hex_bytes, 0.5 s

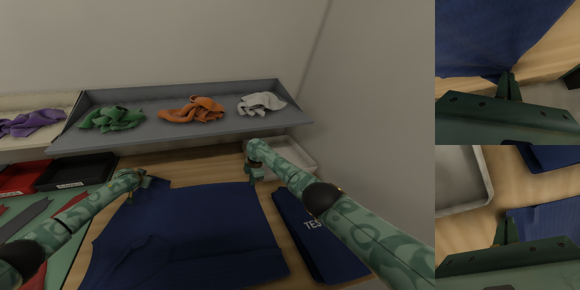R 169 599 430, 3 100 -9, 20 -9 -98, 3. L -371 614 464, -12 77 63, -94 -30 18, 3. Base. Head 0 40. Camera 640, 0 64 77, 100 0 0

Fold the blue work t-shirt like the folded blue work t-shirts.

800800800800800800F267DA80F7D08068007FEA1A800800800800800
